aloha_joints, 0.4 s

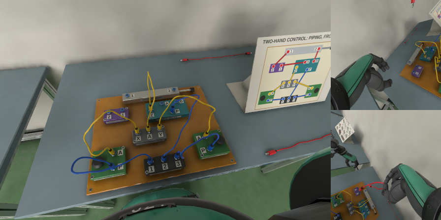R joints 145 11 -60 61 99 -104 32, 359 29 1501, 9 8 -99, 83 54 12, 0, tips 17 39 107, 19 52 108, 6 45 63, -10 43 56, -22 42 51. L joints 90 98 -68 117 120 -56 -15, 432 313 1133, 12 -28 -95, -82 52 -26, 31, tips 15 -24 124, 24 -70 126, 6 -70 125, -10 -40 66, -21 -39 59. Torso joints 272. Base. Head -11 49. Camera 117 -15 1316, 57 -13 -81, -20 -98 2
[1.567, 1.718, -1.185, 2.041, 2.100, -0.972, -0.259, 0.32, 0.015, -0.024, 0.124, 0.024, -0.070, 0.126, 0.006, -0.070, 0.125, -0.010, -0.040, 0.066, -0.021, -0.039, 0.059, 2.527, 0.197, -1.056, 1.067, 1.722, -1.815, 0.558, 0.00, 0.017, 0.039, 0.107, 0.019, 0.052, 0.108, 0.006, 0.045, 0.063, -0.010, 0.043, 0.056, -0.022, 0.042, 0.051, 0.272, 0.000, 0.000, 0.000, -0.199, 0.852]

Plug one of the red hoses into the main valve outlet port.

[1.567, 1.718, -1.185, 2.041, 2.100, -0.972, -0.259, 0.32, 0.015, -0.024, 0.124, 0.024, -0.070, 0.126, 0.006, -0.070, 0.125, -0.010, -0.041, 0.065, -0.021, -0.039, 0.059, 2.527, 0.197, -1.055, 1.067, 1.722, -1.815, 0.558, 0.00, 0.018, 0.047, 0.103, 0.020, 0.045, 0.104, 0.006, 0.045, 0.063, -0.011, 0.042, 0.056, -0.021, 0.042, 0.051, 0.272, 0.000, 0.000, 0.000, -0.198, 0.852]
